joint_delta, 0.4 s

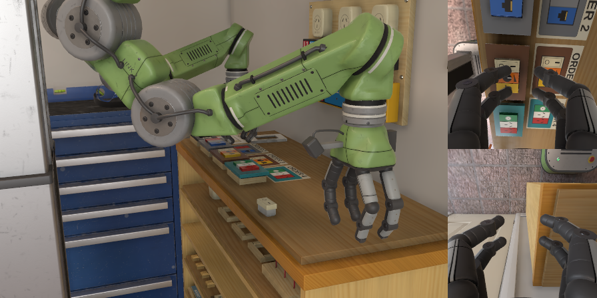R joints 35 -19 47 87 115 153 -11, 367 -395 98, 0 0 -100, -3 100 0, 50, tips 18 -33 146, 18 33 147, -18 34 146, -18 -34 147. L joints 9 -33 63 79 126 139 -61, 399 250 85, 0 1 -100, 100 3 0, 31, tips 19 24 146, 18 -24 147, -18 -23 146, -18 24 147. Torso joints 818. Base. Camera -21 -991 391, 28 93 -25, 95 -30 -2

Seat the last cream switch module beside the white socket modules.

R501500500500501500500501t500500501i500500500m500500500r500500500 L277501454562489527719501t500500500i500500500m500500500r500500500 B500500500
